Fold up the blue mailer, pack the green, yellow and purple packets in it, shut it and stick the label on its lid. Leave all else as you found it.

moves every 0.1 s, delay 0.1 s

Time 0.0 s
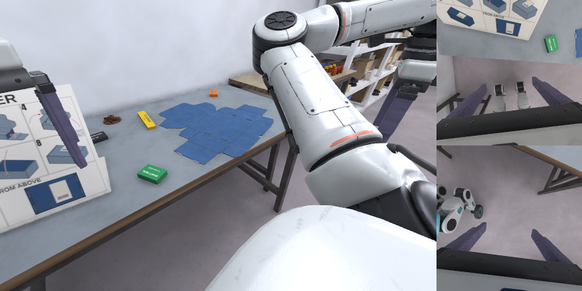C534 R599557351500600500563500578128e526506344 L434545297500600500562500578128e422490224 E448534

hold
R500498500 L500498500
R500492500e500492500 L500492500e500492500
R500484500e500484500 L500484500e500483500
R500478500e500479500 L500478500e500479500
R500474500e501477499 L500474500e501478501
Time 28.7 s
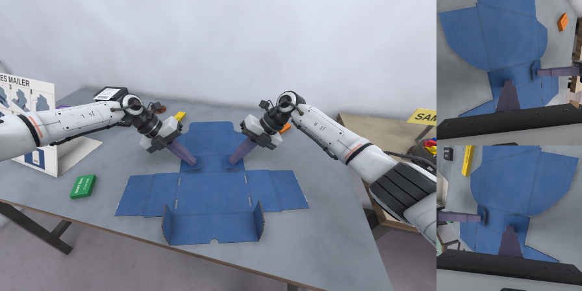C542 R512617364443582498582557503000e580564297 L479617363557582502582443503000e406543298 E500542

R504491500 L496491500
R508480501500500499500 L491480500500500501500
R517475501501500493500 L483475499500500507500
R526477500501500488500 L475478499499498511500
R536482498500501491500 L464484501497489506500
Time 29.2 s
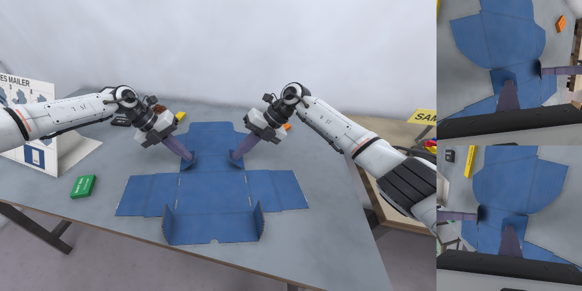C542 R517609364449586499586551503000e584558298 L473609363552586502586448503000e403535296 E500542

R542487494499502495500 L457491504495479498500
R528485479498508494500e530501486 L468496509493476492500
R510481463497515492500 L484498514492477488500
R495485454495520492500 L493501517491477487500
R482490451494523492500 L496501519490476486500e498510498
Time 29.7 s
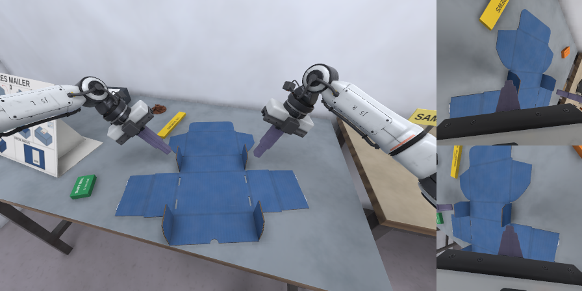C542 R531599353462592504591538486000e600557291 L458605368557581513571444542000e393538290 E500542

R472496451493524493500 L498501521491475485500e498510499
R465501452493524495500 L498502521491475484500e497511497
R463504453493525496500 L499501519490475485500
R463505454494525496500 L499501516488476486500
R463504454494525496500 L501498508484478486500
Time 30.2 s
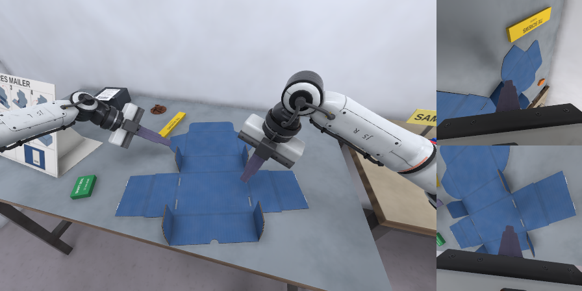C542 R514599326476597508578524442000e594560293 L457606378569567528525442578000e392543289 E500542

R463504455493526496500e467497516 L503495499480481487500
R464504455494526496500e466484518 L505494494478483489500
R464503455494525496500e461476518 L505494493477484489500
R463506457494525495500e453482515 L504494492477484488500
R462512460494526495500e448488510 L504494492477483488500
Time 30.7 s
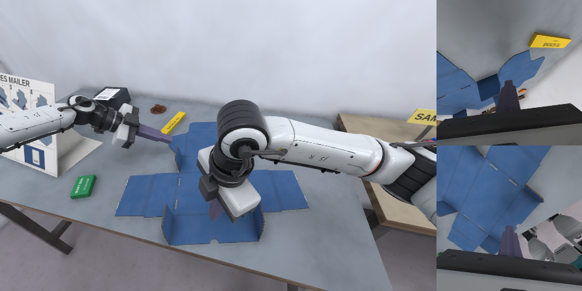C542 R493601301488599507542511410000e571552303 L459603377574562527483478596000e391541289 E500542

R462521471494524495500e450495504 L504494492477483489500
R464530484495520495500 L505493492477484489500
R470531494496515497500 L505494493476484488500
R479525500498510498500 L505494493476484488500
R489515502499505499500 L504495492479485490500
